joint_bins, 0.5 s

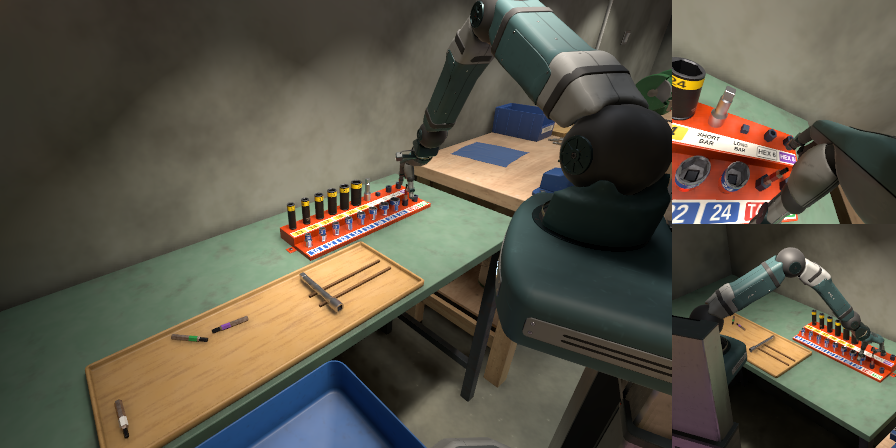R joints 50 56 90 -4 3, 484 -486 76, 3 2 -100, 60 -80 0, 70, tips 15 -12 123, 15 103 125, 6 43 74. Torso joints 758. Base. Camera 147 557 554, 44 -75 -49, -87 -49 -3

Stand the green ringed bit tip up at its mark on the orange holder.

119 104 151 131 127 144 128 136 129 128 121 129 128 128 128 128 128 128 128
